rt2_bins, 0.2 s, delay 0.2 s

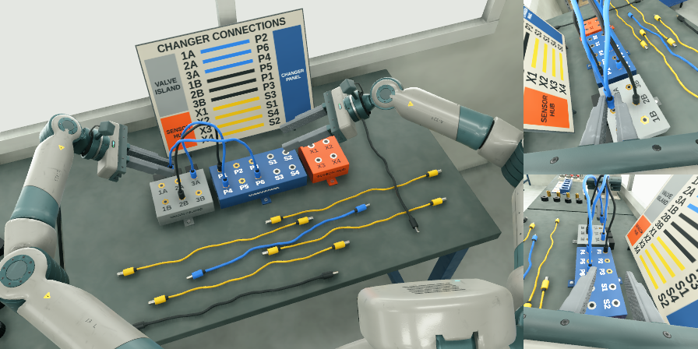R 717 -18 127, 15 87 -47, 99 -17 0, 50. L 718 282 104, -4 -76 -65, -99 13 -9, 13. Base. Camera -70 203 1053, 59 -11 -80, -24 -97 -4

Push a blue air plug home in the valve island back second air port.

0 128 128 128 128 128 128 155 127 126 126 126 131 132 255 128 128 128
